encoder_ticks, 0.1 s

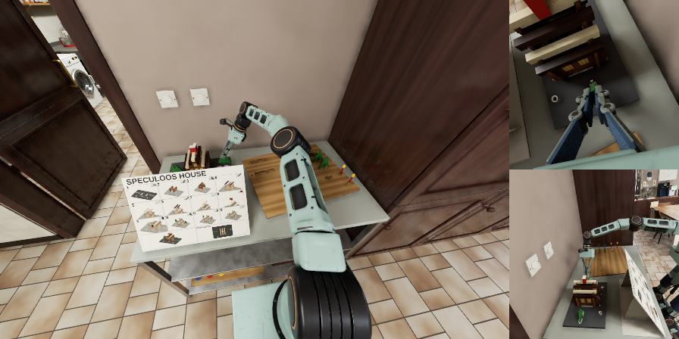R joints 12 76 51 38 -20 70 -75, 733 174 109, 4 51 -86, 100 -10 -1, 6. Torso joints 354. Base. Camera 1 122 694, 71 -11 -70, -16 -99 0
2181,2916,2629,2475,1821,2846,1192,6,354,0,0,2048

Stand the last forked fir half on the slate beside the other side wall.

2140,2951,2634,2390,1816,2903,1130,0,354,0,0,2048
